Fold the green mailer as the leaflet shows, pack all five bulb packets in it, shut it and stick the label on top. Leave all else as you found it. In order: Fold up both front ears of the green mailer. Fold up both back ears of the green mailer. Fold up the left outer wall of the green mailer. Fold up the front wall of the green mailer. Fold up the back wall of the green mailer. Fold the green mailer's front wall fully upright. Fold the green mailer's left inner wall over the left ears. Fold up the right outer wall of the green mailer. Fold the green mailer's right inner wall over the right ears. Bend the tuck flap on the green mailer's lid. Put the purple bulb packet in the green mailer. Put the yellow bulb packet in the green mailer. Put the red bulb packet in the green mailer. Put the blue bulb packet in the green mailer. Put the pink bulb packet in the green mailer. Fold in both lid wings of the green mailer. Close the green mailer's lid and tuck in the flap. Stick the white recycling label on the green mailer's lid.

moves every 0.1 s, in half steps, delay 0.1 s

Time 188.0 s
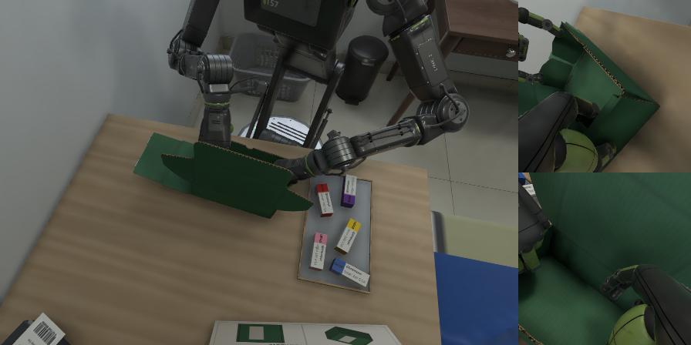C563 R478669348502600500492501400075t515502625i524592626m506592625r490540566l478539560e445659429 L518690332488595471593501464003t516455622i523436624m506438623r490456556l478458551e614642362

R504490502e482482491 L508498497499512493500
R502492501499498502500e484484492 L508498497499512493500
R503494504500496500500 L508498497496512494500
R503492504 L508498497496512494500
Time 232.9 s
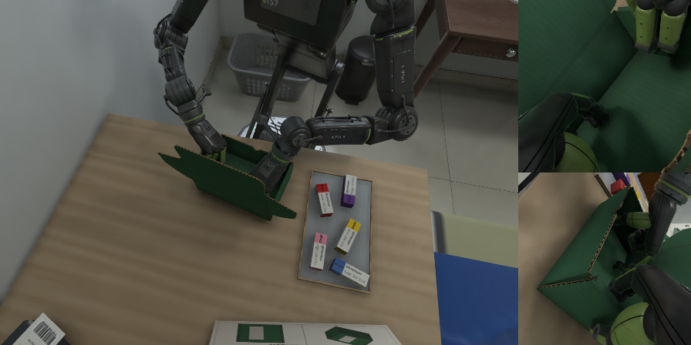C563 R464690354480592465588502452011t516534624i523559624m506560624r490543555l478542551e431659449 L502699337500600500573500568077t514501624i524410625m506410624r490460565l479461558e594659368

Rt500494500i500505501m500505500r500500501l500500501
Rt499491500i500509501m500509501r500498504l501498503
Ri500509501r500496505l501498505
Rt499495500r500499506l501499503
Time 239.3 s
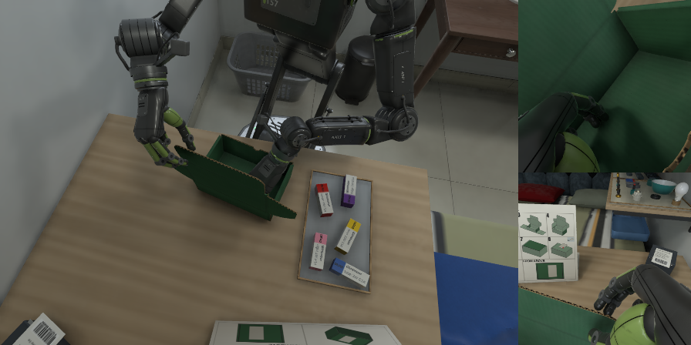C563 R461629324547585476458498409019t515528624i523562625m507562625r490540566l478539559e433636416 L502699337500600500573500568077t514502624i524410625m506410624r490460565l479461558e594659368

Rt500504500i500495500m500495500
Rt499504500i500495500m500495500
Rt499504500i500495500m500495500
Rt500505500i500494500m500495500
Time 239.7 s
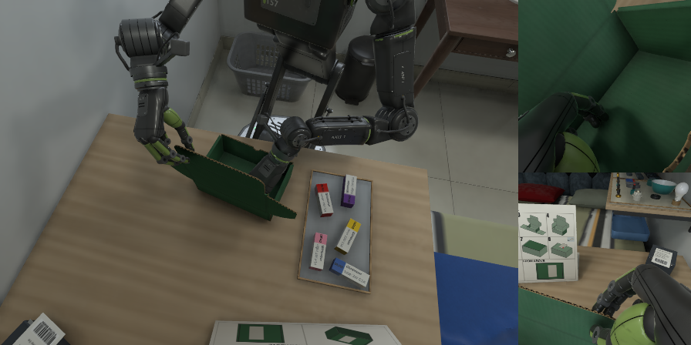C563 R461629324547585476458498409008t515533624i524556626m507556625r490540566l478539559e433636416 L502699337500600500573500568077t514502624i524410625m506410624r490460565l479461558e594659368

Rt500505500i500494500m500495500
Rt500505500m500496500
Rt500501500m500499500
Rt501511496i498494497m499496497r500500498l501501499
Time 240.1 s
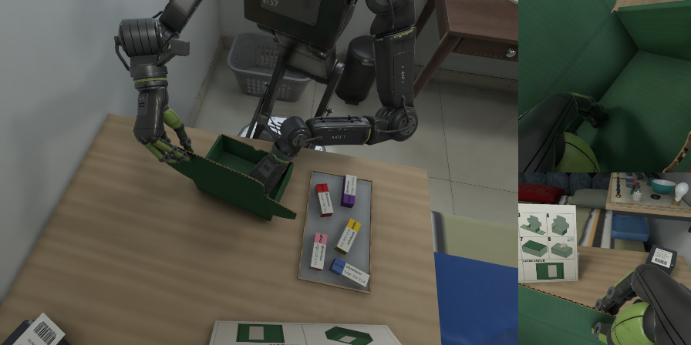C563 R461629324547585476458498409001t515536625i524552626m507552626r490540566l478539559e433636416 L502699337500600500573500568077t514502624i524410625m506410624r490460565l479461558e594659368

Rt502521491i497489495m499492495r500500497l501501498
Rt503528487i496486493m499489493l501501497
Rr500500497
R500498500497500501500i496485493m498489494r500500497l500500498
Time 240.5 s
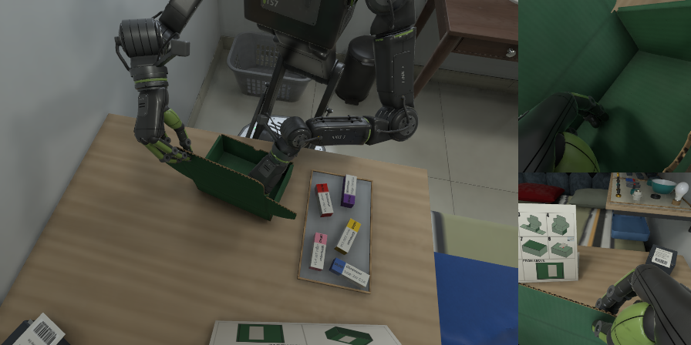C563 R461629324547585476458498409000t515539624i522551625m508550624r490540563l479540557e433636416 L502699337500600500573500568077t514502624i524410625m506410624r490460565l479461558e594659368

R503498508486500506500r500500497l500500498
R508498515474500512500r500500497l500500498
R508498520471500514500
R509500522468498515500t503527488i502486494r500501497l500501498
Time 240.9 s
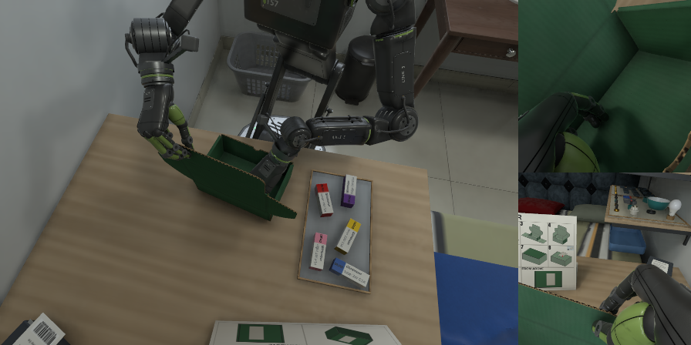C563 R462628326542584465458484411000t515538624i518550625m508550624r490540560l479540554e432640419 L502699337500600500573500568077t514502624i524410625m506410624r490460565l479461558e595659368

R509502522468500515500
R510504521468500515500
R510506521466500514500t501526488m497489493r500501498l500501498
R513508522466498514500
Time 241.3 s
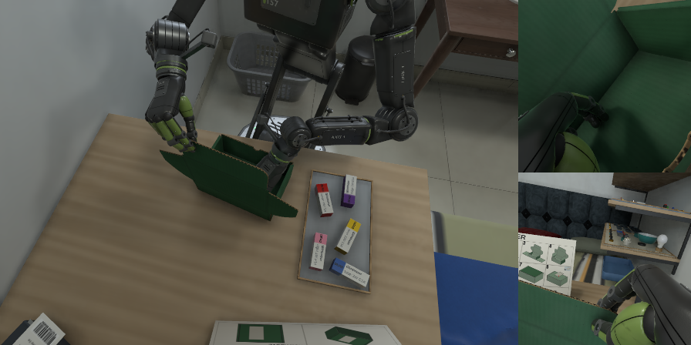C563 R464629330533577446462459418000t517539624i522552626m508550624r490541558l478541553e432649429 L502699337500600500573500568077t514502624i524410625m506410624r490460565l479461558e594659368

R514512525468500515500
R515516528468500515500m499490494r499501499
R513522527468500515500
R513528524468500515500t499525489r499502499
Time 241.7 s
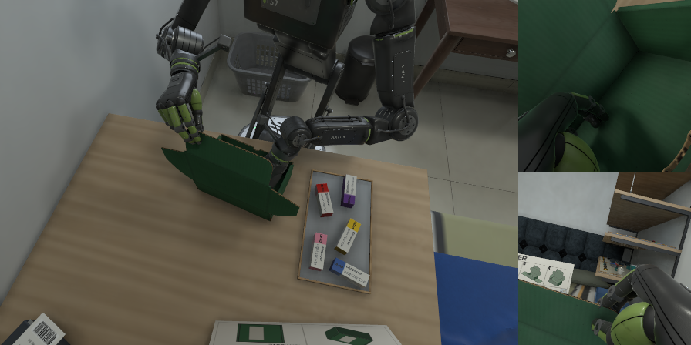C563 R466629336525565428468436431000t517539624i522553626m507550624r490542556l478542551e434658441 L502699337500600500573500568077t514501624i524409625m506410624r490460565l479461558e594659368

R513534520469500514500
R510540516469500514500
R508546511471502514500t498523489m497487493
R505552507470502516500
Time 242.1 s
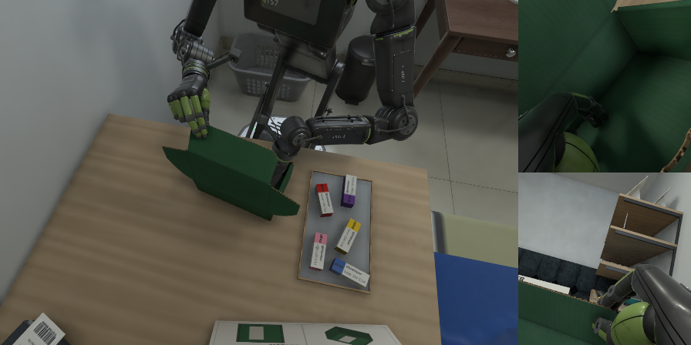C563 R469633341520547414476417449000t517541623i523553626m508552625r489543556l478542551e442668454 L502699337500600500573500568077t514501624i524409625m506410624r490460565l479461558e594659368

R503554504470500516500
R502554501471500514500
R500552496471502514500
R499552493471502514500i498486493
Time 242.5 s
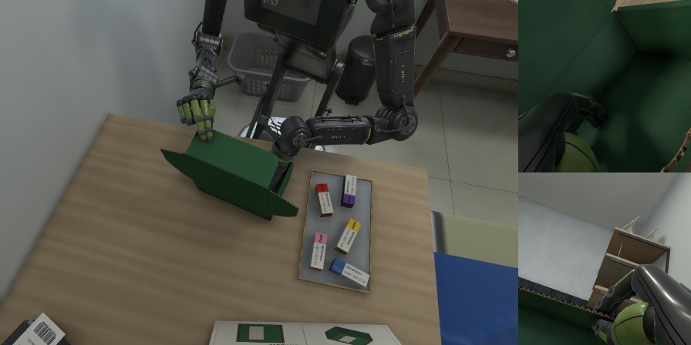C563 R470641343515527405486405471000t515539624i522551626m508552625r489543556l478542551e457675465 L502699337500600500573500568077t514501624i524409625m506410624r490460565l479461558e594659368

R496554489471500514500
R495556484471500513500i497489495
R493558479474500512500t501527488i496494498
R491558473481500511500
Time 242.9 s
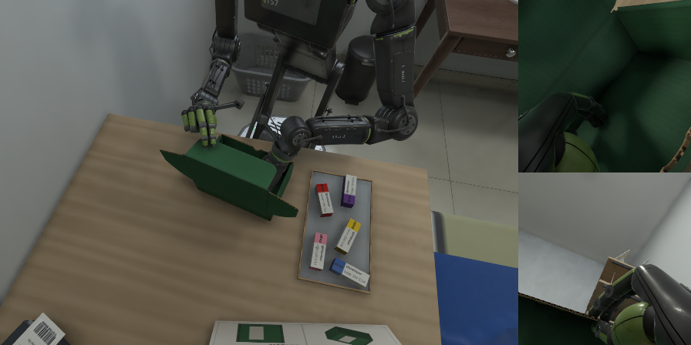C563 R469649341513501401499400499000t513539623i525551625m509555626r489543556l478542551e475678461 L502699337500600500573500568077t514501624i524409625m506409624r490460565l479461558e594659368

R489548472490500506500t503524489i496489495
R494538477t504521491i495486494m495480490e490496479
R497530483m495478489
hold
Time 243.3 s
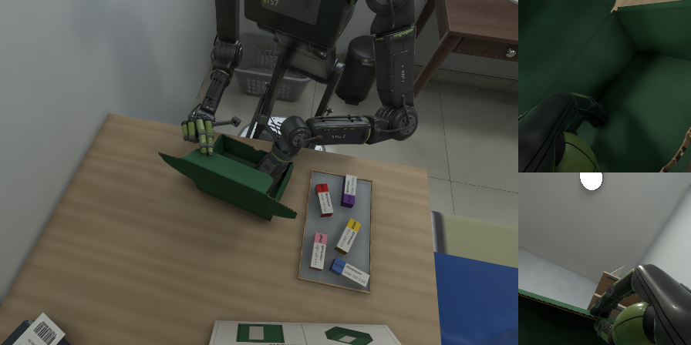C563 R468652339513493401502400508000t512541623i525553626m510559627r489543556l478542551e475677455 L502699337500600500573500568077t514501624i524409625m506409624r490460565l479461558e594659368

Rt506521491i496485494m494477488
hold
Rt509521491
hold
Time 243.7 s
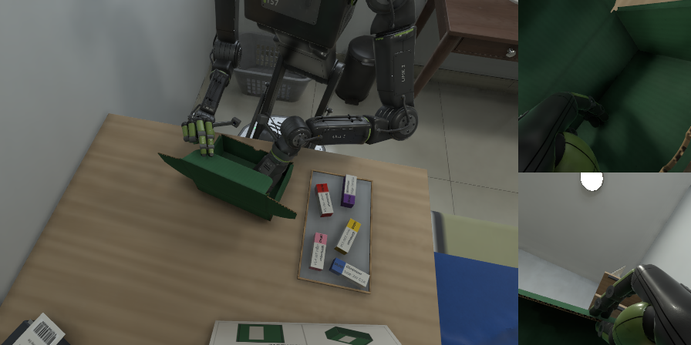C563 R468652338513493401502400508000t510540623i526552626m509559627r489543556l478542551e474677455 L502699337500600500573500568077t514501624i524409625m506409624r490460565l479461558e594659368

R498502495500500500500t510522491i495487494m496476487
hold
Rt511522491m496475485
hold
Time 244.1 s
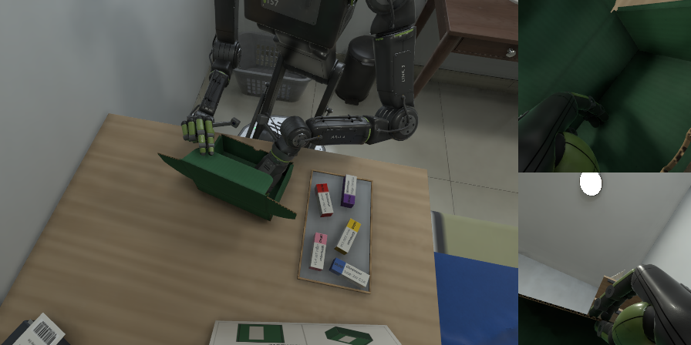C563 R468651339514490402503401510000t511540623i526551625m507556627r489543556l478542551e474677454 L502699337500600500573500568077t514501624i524409625m506410624r490460565l479461558e594659368

hold
R499500497500500500500t511523490
hold
hold
hold
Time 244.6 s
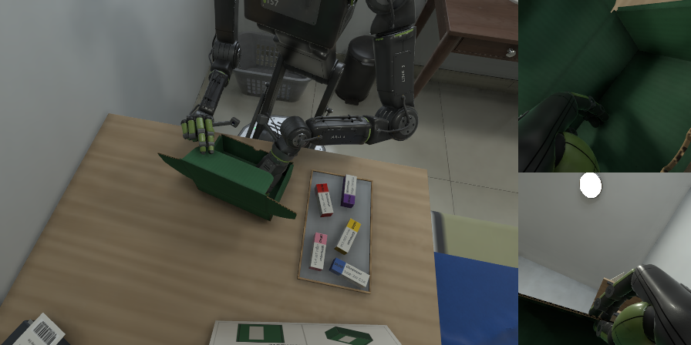C563 R468650339515489402503401512000t513540623i526550625m507554626r489543556l478542551e474677454 L502699337500600500573500568077t514501624i524409625m506410624r490460565l479461558e594659368

R499500497500500500500t512524490
hold
hold
hold
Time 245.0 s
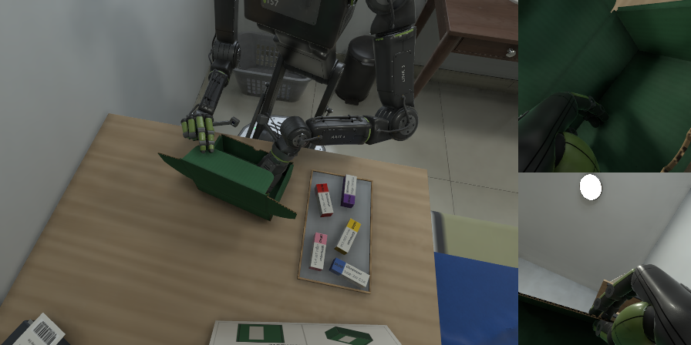C563 R468649339515488402504401513000t514539624i526550625m507554626r489543556l478542551e473677454 L502699337500600500573500568077t514501624i524409625m506410624r490460565l479461558e594659368

Rt510521491i495489495m497482489
Rt504509497i498496498m499492496
Rt500499500i500501500m500501500
Rt500497500i501503500m500503500
Rt500495500i501504500m500504500
Rt501487500i500513499m500512499r500498504l501498502
Rt501491500i499516499m499512498l501497503
